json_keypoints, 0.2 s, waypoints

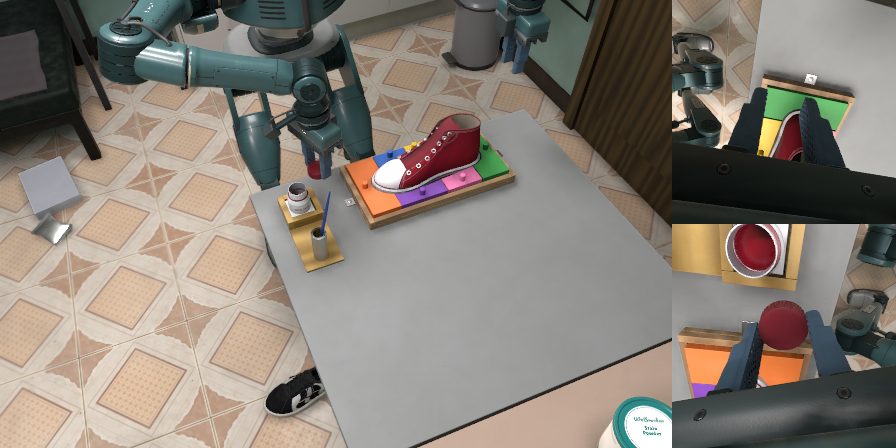R 419 -83 819, 0 0 -100, -94 -34 0, 39. L 402 351 922, -1 0 -100, 100 -1 -1, 30. Base. Camera 1222 -303 1647, -61 19 -77, 36 93 -6
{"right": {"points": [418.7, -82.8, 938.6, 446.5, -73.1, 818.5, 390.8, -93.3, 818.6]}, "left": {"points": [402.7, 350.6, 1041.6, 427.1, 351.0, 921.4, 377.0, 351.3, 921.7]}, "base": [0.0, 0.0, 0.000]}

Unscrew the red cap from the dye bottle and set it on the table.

{"right": {"points": [413.8, -73.9, 910.9, 438.4, -72.0, 790.9, 388.8, -74.9, 790.9]}, "left": {"points": [403.2, 352.2, 1042.1, 427.5, 351.3, 922.0, 377.5, 351.7, 922.3]}, "base": [0.4, 0.3, 0.000]}
